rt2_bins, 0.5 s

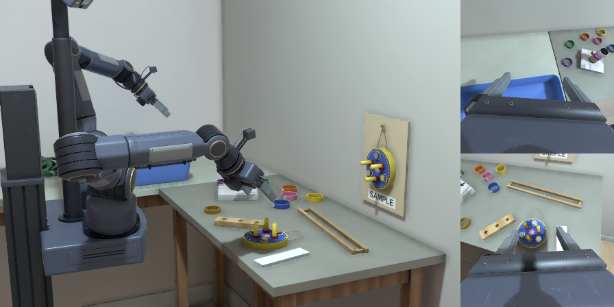R 407 -399 157, 67 27 -70, 37 -93 0, 80. L 380 470 258, 70 -12 -71, -18 -98 0, 110. Base. Camera -172 -1765 579, 34 92 -21, 94 -35 -1

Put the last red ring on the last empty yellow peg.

0 120 124 134 128 128 128 71 128 128 128 128 128 128 0 128 128 128
